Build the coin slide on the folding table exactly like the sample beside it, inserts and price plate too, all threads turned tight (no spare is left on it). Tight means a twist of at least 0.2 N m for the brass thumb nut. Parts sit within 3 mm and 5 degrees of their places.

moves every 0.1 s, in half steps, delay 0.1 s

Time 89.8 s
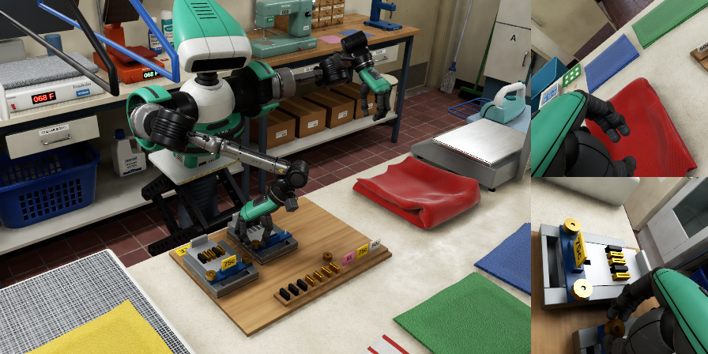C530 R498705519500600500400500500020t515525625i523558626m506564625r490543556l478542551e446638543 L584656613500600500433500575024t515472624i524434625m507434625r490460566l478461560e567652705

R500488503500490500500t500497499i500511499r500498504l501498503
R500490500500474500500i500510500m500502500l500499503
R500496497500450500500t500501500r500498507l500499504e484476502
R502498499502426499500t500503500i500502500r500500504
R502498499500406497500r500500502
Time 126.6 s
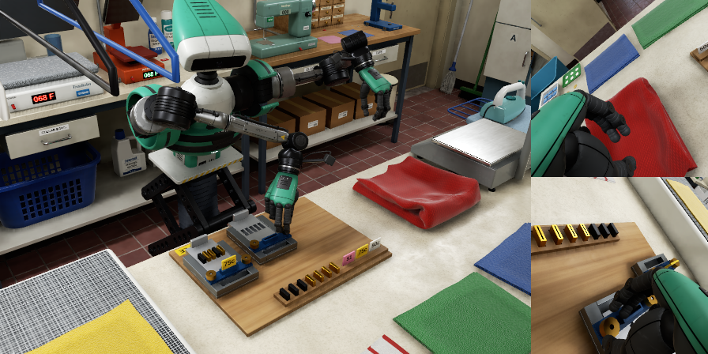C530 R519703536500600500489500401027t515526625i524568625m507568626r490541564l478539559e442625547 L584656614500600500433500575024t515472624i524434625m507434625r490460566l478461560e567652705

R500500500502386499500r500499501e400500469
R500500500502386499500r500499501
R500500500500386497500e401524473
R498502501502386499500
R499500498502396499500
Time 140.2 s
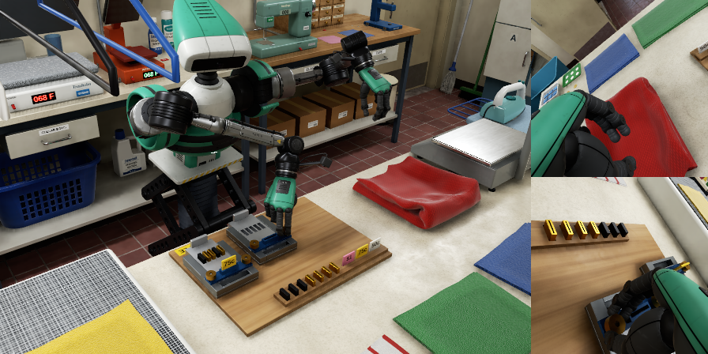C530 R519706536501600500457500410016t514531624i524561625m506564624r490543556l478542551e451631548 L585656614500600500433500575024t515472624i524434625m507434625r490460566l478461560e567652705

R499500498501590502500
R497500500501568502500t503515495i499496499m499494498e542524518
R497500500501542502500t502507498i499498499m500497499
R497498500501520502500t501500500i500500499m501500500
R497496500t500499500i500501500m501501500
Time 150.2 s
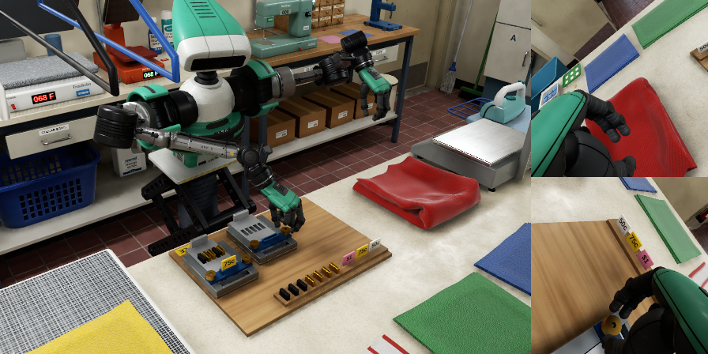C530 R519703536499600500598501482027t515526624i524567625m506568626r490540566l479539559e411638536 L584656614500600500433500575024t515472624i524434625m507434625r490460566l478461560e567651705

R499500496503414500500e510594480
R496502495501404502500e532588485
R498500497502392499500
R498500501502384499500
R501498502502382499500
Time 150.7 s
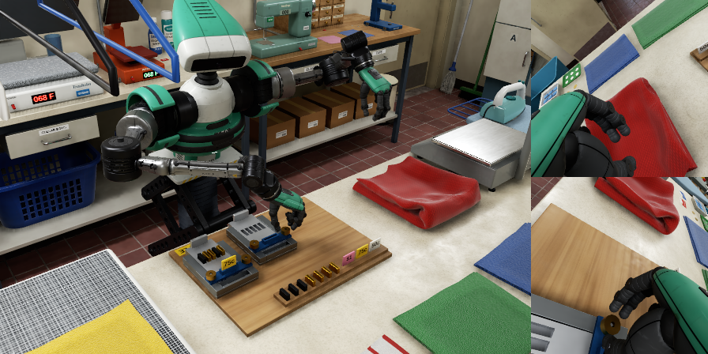C530 R519704535499600500579500561027t515526624i524567625m506568626r490540566l479539559e422656533 L584656613500600500433500575024t515472624i524434625m507434625r490460566l478461560e567652705

R501498502500384500500e616506519
R500500500500384500500e623490531
R502498499498384501500
R502496499498386501500
R500498500498402501500e596486552
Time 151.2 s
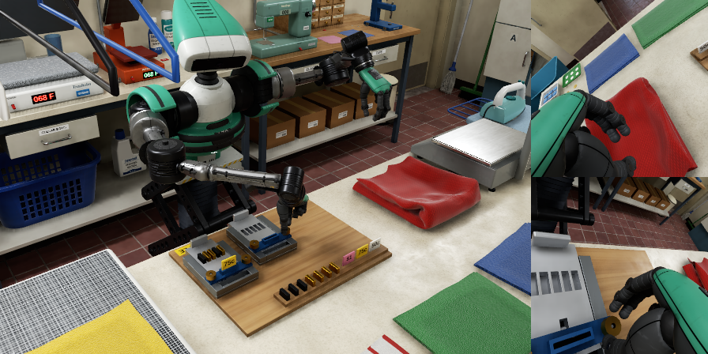C530 R519704535501600501500499600027t515526624i524567625m506568626r490540566l479539559e445657539 L585656613500600500433500575024t515472624i524434625m507434625r490460566l478461560e567651705

R500500500498420501500e571466546
R499498498496450501500
hold
R499498498498496501500e505492506
hold
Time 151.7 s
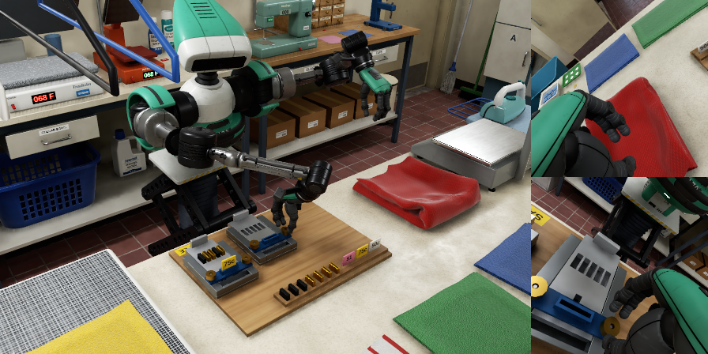C530 R519704536500600500445500583027t515526624i524567625m506568626r490540566l479539559e460652548 L585656614500600500433500575024t515472624i524434625m507434625r490460566l478461560e567652705

hold
R500504500
R500508500t500502500i500498500m500497499
R500510500t500505500i500496500m500494499
R502508499m500495500
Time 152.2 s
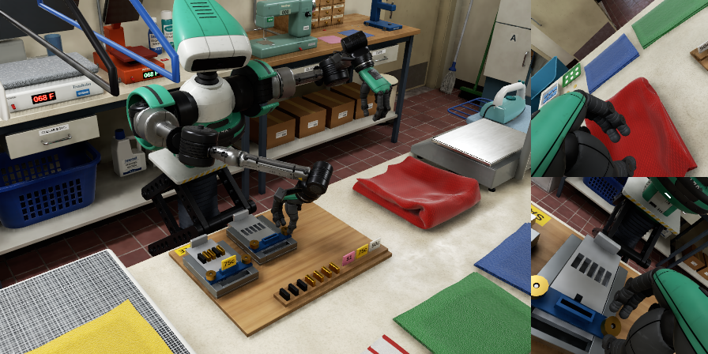C530 R519705535500600500445500583024t515527624i524566625m506566625r490540566l479539559e461652548 L585656614500600500433500575024t515472624i524434625m507434625r490460566l478461560e567652705

R502506499t500504500i500496500m500496500
Rt500499500i500496500m500501500
R499504498500504500500t500501499i500501500m500499499
R499504498500512500500t500507498i499499499m500496498r500500499l500500499
R499502498500532500500t501512497i499496498m500493498r500500497l501500497
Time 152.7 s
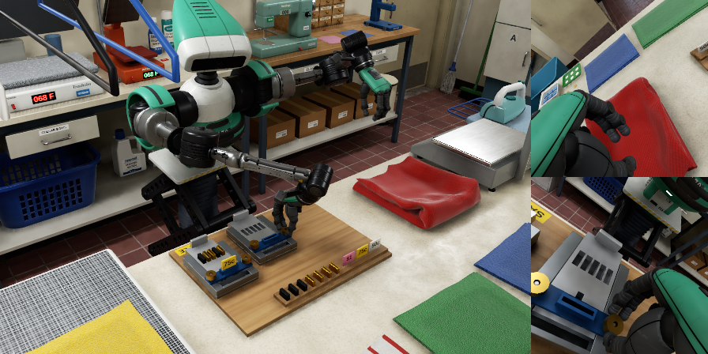C530 R519706535500600500446500584019t515529624i524563625m506564625r490540566l479539559e460653548 L584656614500600500433500575024t515472624i524434625m507434625r490460566l478461560e567652705

R500500500500554500500t501510498
R500500500499580498500t501510498i499495499r500500497l501501497e428492457
R497500500499600498500t501511497m500493498r500500497
R497500500500612500500t501513496i499493498m499492497l500500498e383484451
R498502501502614499500r500500497l500500498
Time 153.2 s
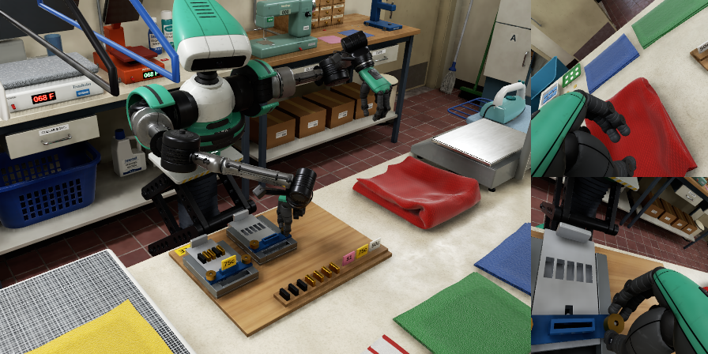C530 R519706535499600499506501600017t515531624i524563625m506564625r490540561l479540555e441651538 L584656614500600500433500575024t515472624i524434625m507434625r490460566l478461560e567651705

R498502501502614499500t502513496l500500498e381476474
R500502503500614500500r500501497l500501498
R500502503500614500500
R500502503499610498500e427452507 Le501500502
R501502502499598498500r500501498l500501499
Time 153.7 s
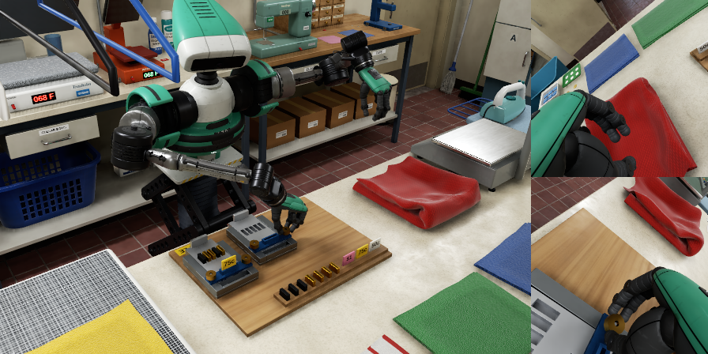C530 R519706535499600500587501549016t515531624i524562625m505563625r490541558l478541552e416643535 L584656614500600500433500575024t515472624i524434625m507434625r490460566l478461560e567652705

R501502502500584500500e480430520
R501502502500578500500
R501502502500574500500r499501499
R501502502498572501500e520448522
R500502500498570501500e519484508
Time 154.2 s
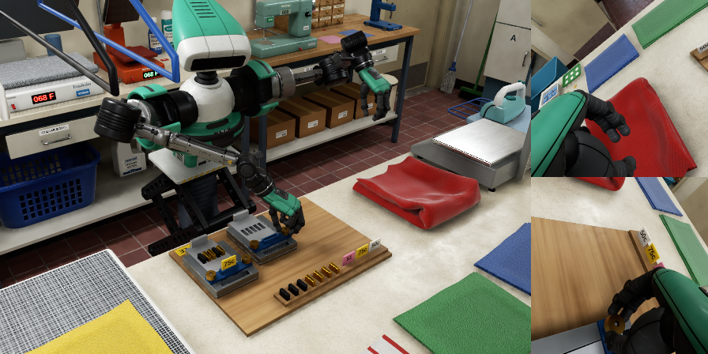C530 R519706536500600501598500479016t514531624i524561624m505563625r490542556l478541551e416626541 L584656613500600500433500575024t515472624i524434625m507434625r490460566l478461560e567651705

R502502499497580502500e522516493
R502502499497598502500e542536485
R502502499498612501500
R500502497498616501500
R500500497497616502500
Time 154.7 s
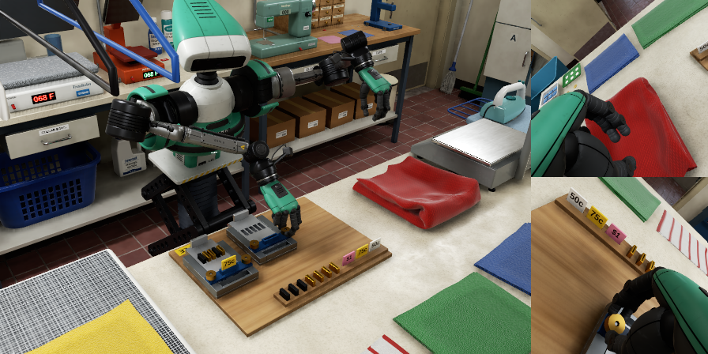C530 R519706536501600502552501415016t514531624i524562624m505563625r489543556l478541551e427630540 L584656613500600500433500575024t515472624i524434625m507434625r490460566l478461560e567651705

R502500499498616504500e607496530
R500500497498614504500
R500500497498614504500t503514496e599514537
R499500498500612503500e585520535
R499500498500606503500
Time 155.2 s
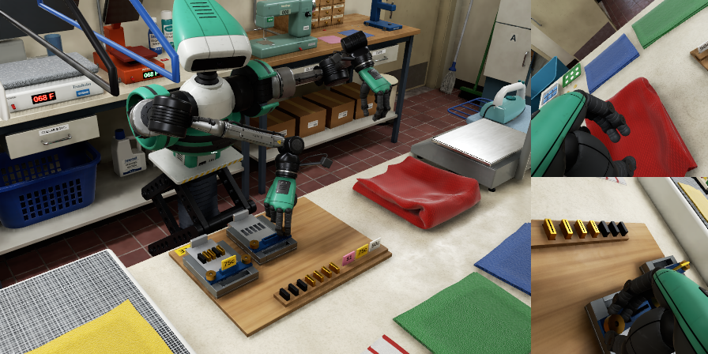C530 R519706536501600500457501410016t515531624i524561624m505562625r489543556l478541551e451632548 L584656614500600500433500575024t515472624i524434625m507434625r490460566l478461560e567651705

R500500500500590503500
R500500500500568503500i499495499e542526518
R500500500498542501500t501507499i499498500m500497499
R499498498t500499500i500500499m500499500
R499496498500504500500t500499500i500501500m500501500
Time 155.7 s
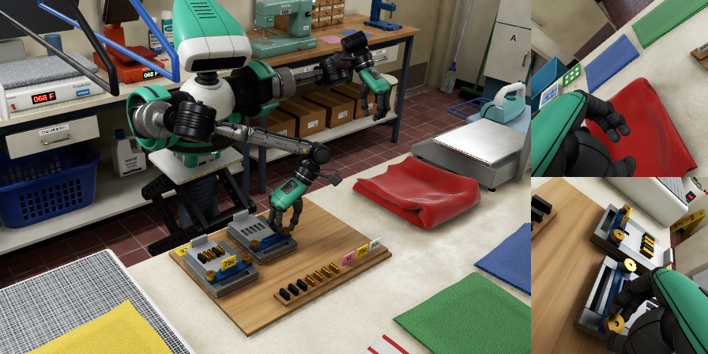C530 R519706536501600500414500450016t515531624i524562625m505563625r489543556l478541551e459637551 L584656614500600500433500575024t515472624i524434625m507434625r490460566l478461560e567652705

Rt500498500i500501500m500501500
R499492498i500502500m500502499
R498488501t501498500i500502500m500502500
R498488501500490500500m500502500
R498492501501476502500r500500501l500500501
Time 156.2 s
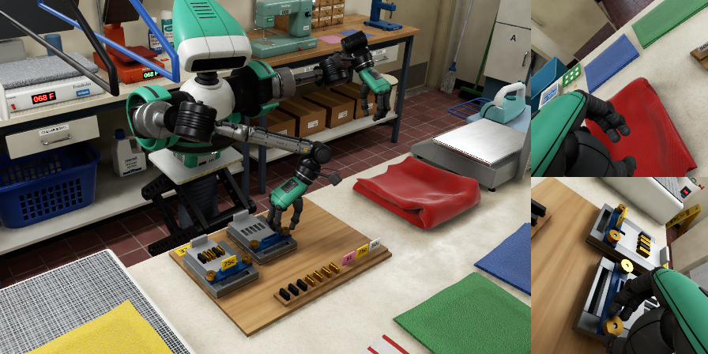C530 R519705535501600500413500451023t515527624i524565625m505565625r489543556l478541551e459636551 L585656614500600500433500575024t515472624i524434625m507434625r490460566l478461560e567652705

R500494500500452500500t500499500i500502500m500502500r500500503
R500498500500428500500m501501500r500499503l501498505e463468488
R500498500500406500500m501501500r500498506l501499503
R498500501500394500500i500501501r500499504l501498504
R498500501502388499500r500500504l501498503e414474471
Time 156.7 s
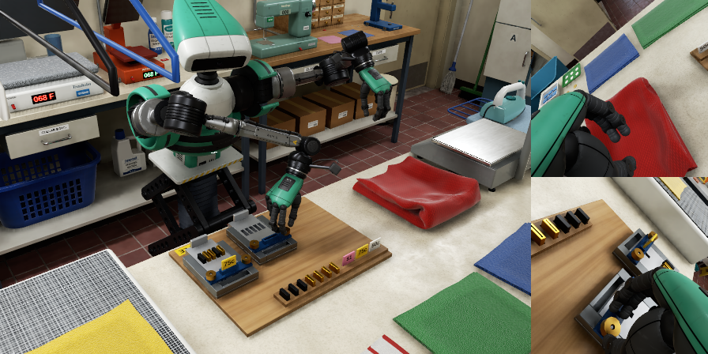C530 R519704535500600500446500416026t515526624i524567625m506567625r490541560l478540555e451630549 L585656614500600500433500575024t515472624i524434625m507434625r490460566l478461560e567651705

R500500500502386499500r500500502l501499503
R500500500500386500500r500500502
R500500503500386500500r500500502e395510470
R498500501502386499500l500500501
R500500500502386499500r500499501e408526480
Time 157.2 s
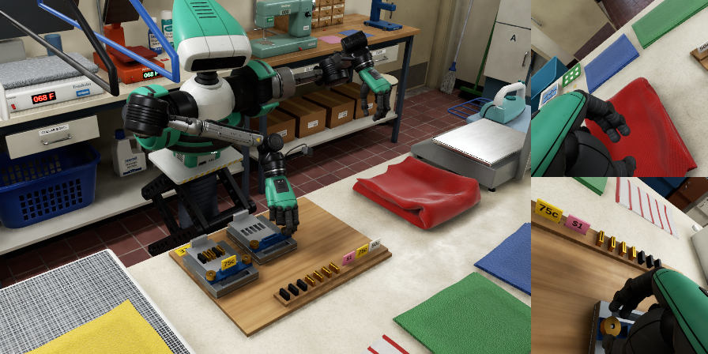C530 R519704536499600500551500414026t515526624i524567626m506568625r490541565l479539559e423629540 L584656614500600500433500575024t515472624i524434625m507434625r490460566l478461560e567652705

R499500498502394499500
R499498498502406499500
R499500498502414499500
R500500497502416499500e481554485
R500500497502416499500e495582481
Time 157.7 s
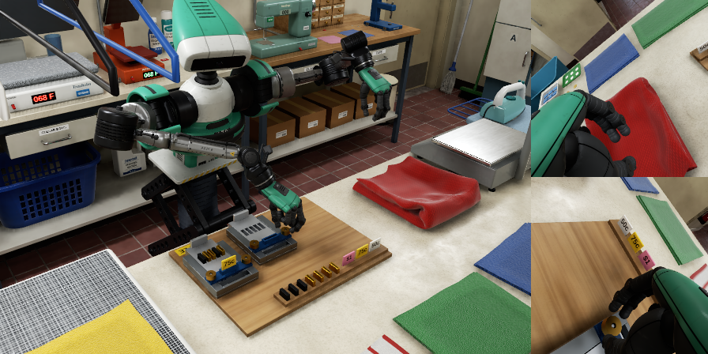C530 R519704536499600499599501483026t515526624i524567626m506568625r490540566l479539559e411639536 L584656614500600500433500575024t515472624i524434625m507434625r490460566l478461560e567651706

R499500498503412500500e511592481
R498502497503402500500e533586487
R499500498502390499500
R498502501502384499500
R500498500502384499500
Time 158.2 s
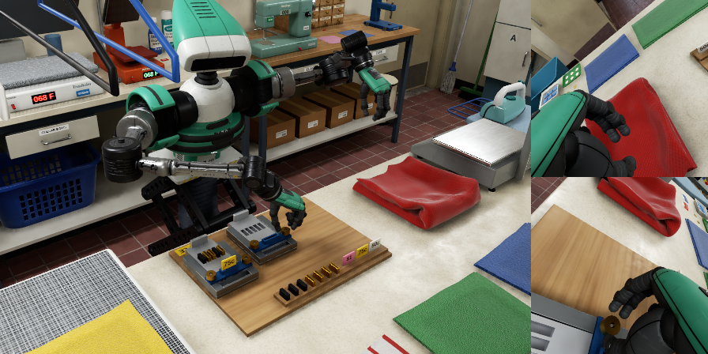C530 R519704535499600500578500563026t515526624i524567626m506568625r490540566l479539559e422657533 L584656613500600500433500575024t515472624i524434625m507434625r490460566l478461560e567652705

R502498499500384500500e616506522
R500498500500384500500e624488533
R500498500498384501500
R500498500498388501500
R500498500498402501500e593484552
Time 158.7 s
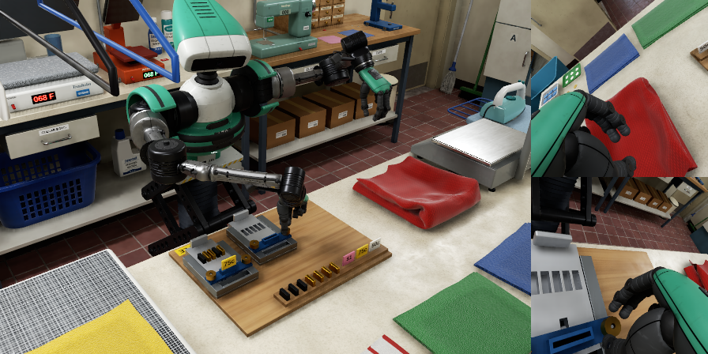C530 R519704536501600501488499599026t515526624i524567626m506568625r490540566l479539559e451657542 L584656613500600500433500575024t515472624i524434625m507434625r490460566l478461560e567651705

R502498499498422501500e572464547
R500496497496454501500
R499496498496482501500
R499500498498496501500
R499500498
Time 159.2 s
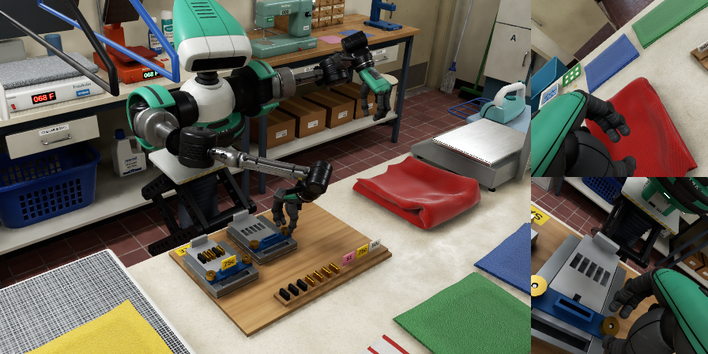C530 R519704536500600500445500583026t515526624i524567626m506568625r490540566l479539559e460652548 L585656614500600500433500575024t515472624i524434625m507434625r490460566l478461560e567652705

hold
hold
R500502500
R499506498t500503500i500496500m500498500
R500508500t500505500i500494500m500495500
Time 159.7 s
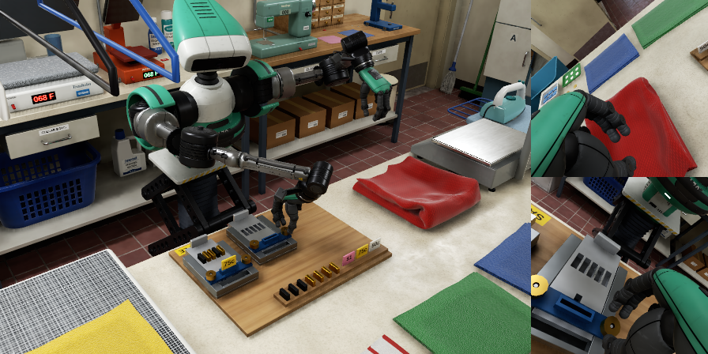C530 R519705536500600500445500583025t515527624i524566626m506567625r490540566l479539559e461653548 L584656614500600500433500575024t515472624i524434625m507434625r490460566l478461560e567652705

R500508500i500494500
R500506500t500504500i500493500m500495500
R500506500t500500499i499497500m500499500
Rt501509497i499495498m500496498r500500499l500501499
Rt502518494i498492496m500492496r500500497l501501498
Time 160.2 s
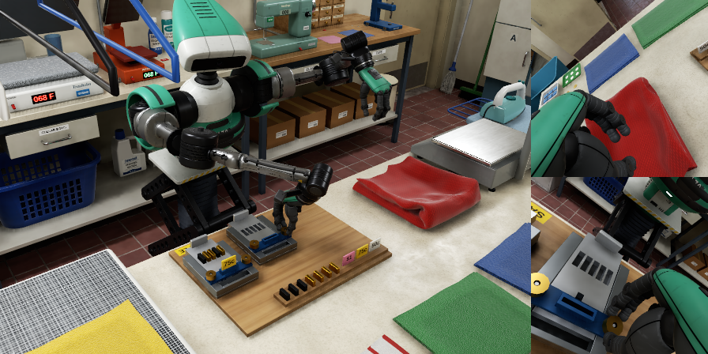C530 R519706536500600500445500583017t515529624i524560626m506563625r490540566l479539559e461653548 L584656614500600500433500575024t515472624i524434625m507434625r490460566l478461560e567652705

Rt502523492i498489495m499490495l501500497
Ri498490496m499490496r500500497l501500497
R500502500499504498500t502521493r500500497
R500502500500512500500r500500497l501500498
R500500500500532500500r500500497l500500498e479494486
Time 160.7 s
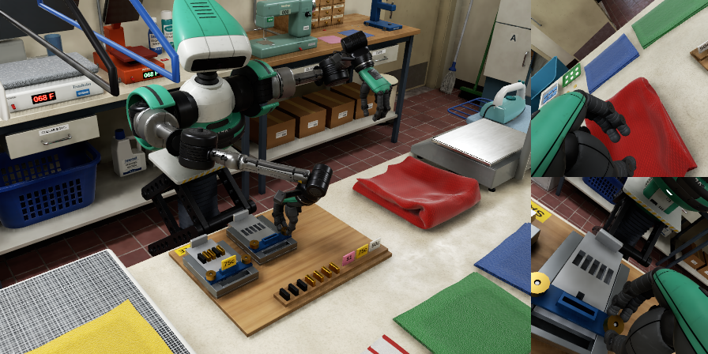C530 R519706535500600500448500585015t515531624i524560625m505563625r490540561l479539555e460653548 L584656614500600500433500575024t515472624i524434625m507434625r490460566l478461560e567652705

R500502500500552500500
R500502500500574500500r500501497l500501498
R498502501500586500500e417492455
R498502501500594500500
R498502501500596500500i497489496r500501499l500501499
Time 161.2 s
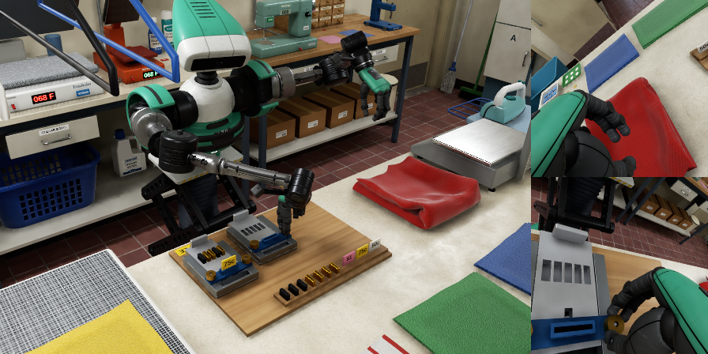C530 R519706535499600499508501600015t515532624i524560625m505563625r490540557l479540552e444651539 L584656614500600500433500575024t515472624i524434625m507434625r490460566l478461560e567652705

R498502501502596499500e395490470
R498502501500596497500
R500504500500596500500r499501499l500501499e406476490
R500504500500596500500
R501504502500596500500e432456504
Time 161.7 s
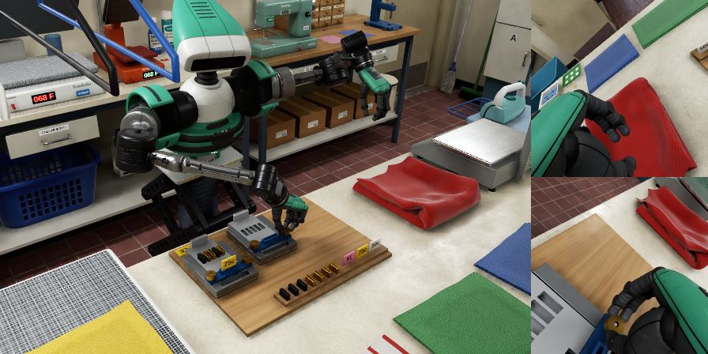C530 R519706535499600500579501561015t514531624i524560625m505563625r490542556l478542551e421647534 L584656614500600500433500575024t515472624i524434625m507434625r490460566l478461560e567651705

R501504502500596500500r500502499
R501504502500590500500
R501504502500582500500e490428523
R500504500500572500500e506434524
R500504500498560501500e508456517
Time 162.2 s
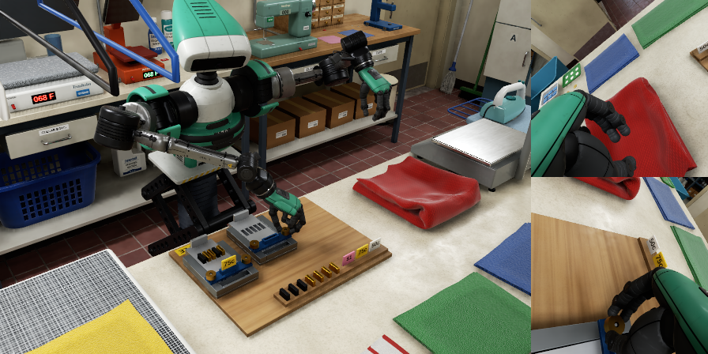C530 R519706536500600501600500492015t514531624i524560625m505563625r490543555l478542551e414631538 L584656614500600500433500575024t515472624i524434625m507434625r490460566l478461560e567652705

R500504500497542500500
Re504496502
R499504498500506500500
Rt506521493
hold
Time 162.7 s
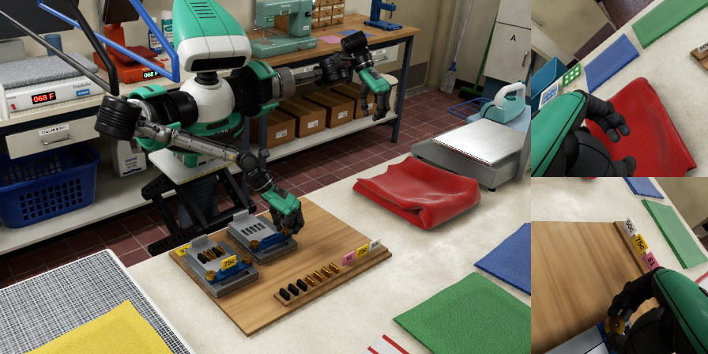C530 R519706536501600501596500473015t513532623i524560625m505563625r490543555l478542551e414629539 L584656614500600500433500575024t515472624i524434625m507434625r490460566l478461560e567652705

R499504498500512503500e506504498
R500504500500534503500e508506497
R500504500498548501500e511512494
R499504498498548501500e510524490
R500504497500538500500
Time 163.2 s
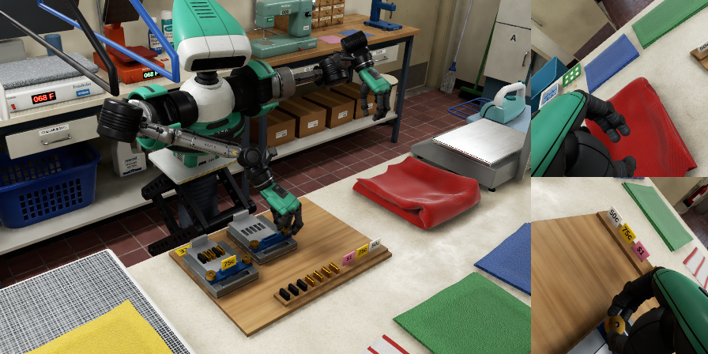C530 R519706536500600500586500449015t512532623i524560625m505563625r490543555l478542551e416632538 L584656614500600500433500575024t515472624i524434625m507434625r490460566l478461560e567651705

Re509514495
hold
Rt508521493m500489496
hold
R499502498498514501500
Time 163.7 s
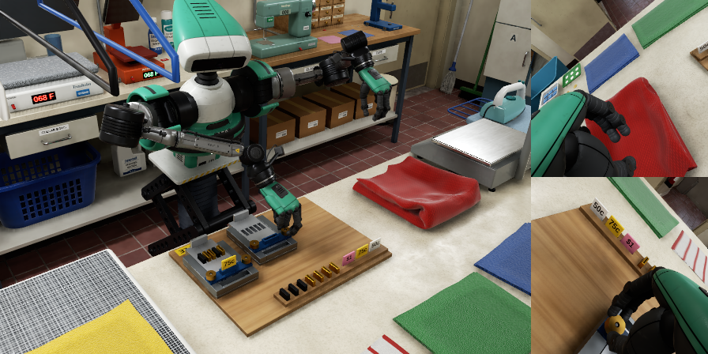C530 R519706536501600501582500442015t512531623i524560625m506563625r490543555l478542551e416633538 L584656614500600500433500575024t515472624i524434625m507434625r490460566l478461560e567652705

R499504498498534501500
R499504498500548503500
R499504498501550502500t509521493m500489495
R498502497498538501500
R498502497498520501500
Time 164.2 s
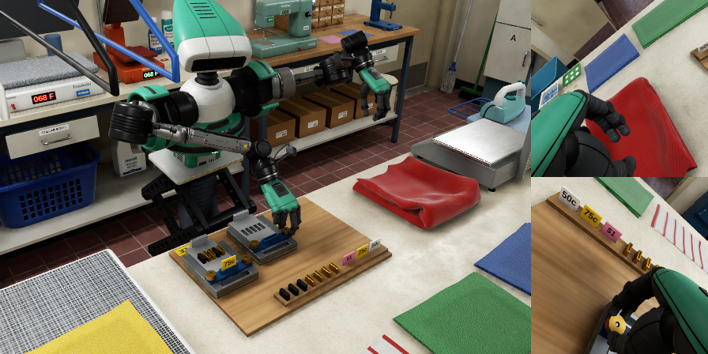C530 R519706536500600501559500419015t511532623i524559625m506564625r490543555l478542551e423632539 L585656614500600500433500575024t515472624i524434625m507434625r490460566l478461560e567652705

Rt511521493m500488495
hold
hold
R498502497500524500500
R498502497500546500500t512521492e541488511
R499502498498552501500
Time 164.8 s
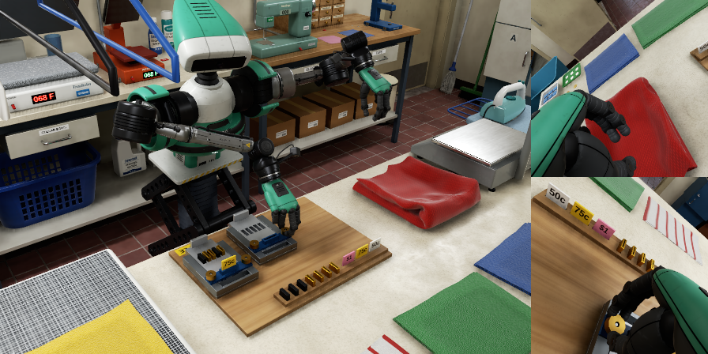C530 R519706536501600501549500413015t511532623i524559625m506564625r490543555l478542551e427631540 L584656614500600500433500575024t515472624i524434625m507434625r490460566l478461560e567652705

R498502497500546503500
R498502497501530502500t513522493
Rt503518494i498491497m499486494
Rt494513495m499489496
Rt492509497i499493498
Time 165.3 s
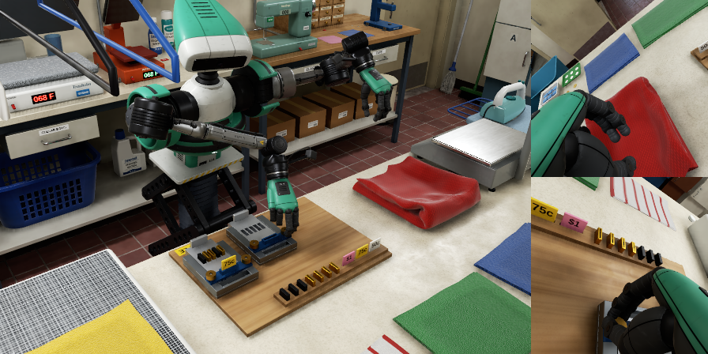C530 R520706536501600501525501403000t526544620i523555624m506562624r490543555l478542551e433630541 L585656613500600500433500575024t515472624i524434625m507434625r490460566l478461560e567651705

R491502502498500501500t495508498
R490502500498496501500t494502500i499498499m500493498r500499502l500499501
R490502500500490503500t492490503i500506501m501500500r500498506l501498505
Rt490482504i501511501m501504500r500499506l501497506
R492500499t490481504i501511501m500505500r500498507l501498506
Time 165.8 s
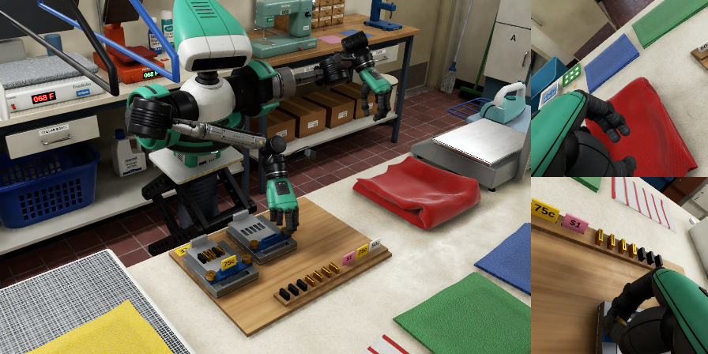C530 R520706536500600500529500404005t525542621i523559625m506564625r490542560l478540554e432630541 L585656614500600500433500575024t515472624i524434625m507434625r490460566l478461560e567651705

Rt488483502i500508500m500504500r500499505
R499496498t493492500i500503500r500499503
R500492500t498499500r500500502l500500501
R500488500500496500500t501503500i500499500m500499500r500500501l500500501
R500488500500486500500t502503500m500499500
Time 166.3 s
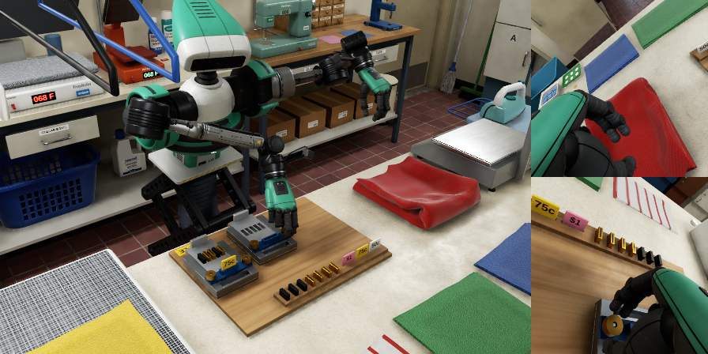C530 R519705536500600500529501404030t513523624i524568625m506569625r490540566l479539559e431630541 L584656613500600500433500575024t515472624i524434625m507434625r490460566l478461560e567651705

R500492500499476498500
R500496500499480498500
hold
hold
hold
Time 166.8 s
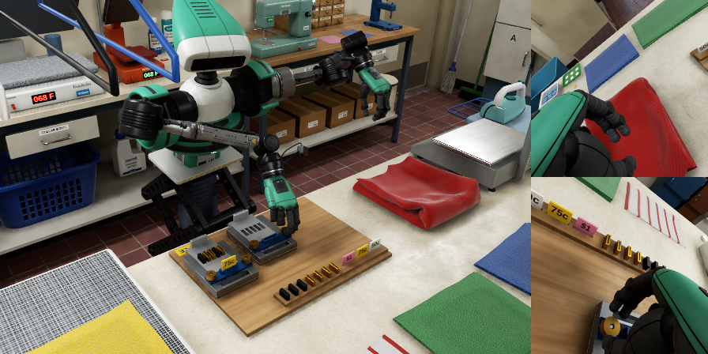C530 R519704536500600500541500409027t515525624i524568625m506568625r490540566l478539559e428630540 L584656613500600500433500575024t515472624i524434625m507434625r490460566l478461560e567651705

R498504501
R497508500t500503500i500498500m500498500
R496510498t500505500i500496500m500495500e501498502
R497508500i500496500
R498506501t500499500i500495500m500495500
